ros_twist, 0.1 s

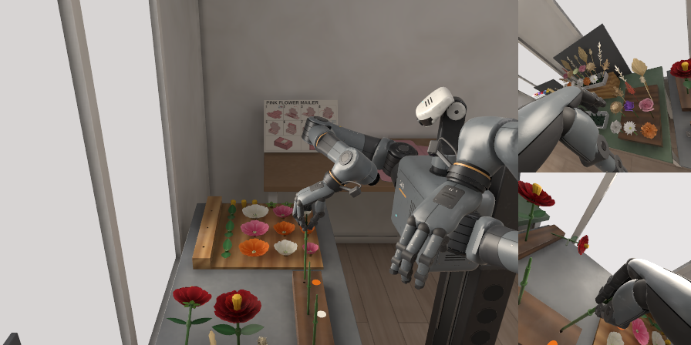R 425 19 254, 8 0 -100, 100 -4 8, 0, tips 17 37 123, 24 52 124, 6 50 124, -13 41 61. L 299 478 472, 1 0 -100, -82 -58 -1, 96, tips 17 13 122, 29 -106 123, 6 -107 125, -18 -107 121. Base. Camera 594 1067 910, -3 -91 -42, -100 4 -1

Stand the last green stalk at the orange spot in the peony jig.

right_twist: {linear: {x: -0.003, y: -0.001, z: -0.019}, angular: {x: 0.00, y: 0.00, z: 0.00}}
right_gripper: {position: 0.000}
right_thumb: {thumb_x: 0.000, thumb_y: 0.000, thumb_z: 0.000}
right_index: {index_x: 0.000, index_y: 0.000, index_z: 0.000}
right_middle: {middle_x: 0.000, middle_y: 0.000, middle_z: 0.000}
right_ring: {ring_x: 0.000, ring_y: 0.000, ring_z: 0.000}
left_twist: {linear: {x: 0.000, y: 0.000, z: 0.000}, angular: {x: 0.00, y: 0.00, z: 0.00}}
left_gripper: {position: 0.096}
left_thumb: {thumb_x: 0.000, thumb_y: 0.000, thumb_z: 0.000}
left_index: {index_x: 0.000, index_y: 0.000, index_z: 0.000}
left_middle: {middle_x: 0.000, middle_y: 0.000, middle_z: 0.000}
left_ring: {ring_x: 0.000, ring_y: 0.000, ring_z: 0.000}
cmd_vel: {linear: {x: 0.000, y: 0.000}, angular: {z: 0.00}}
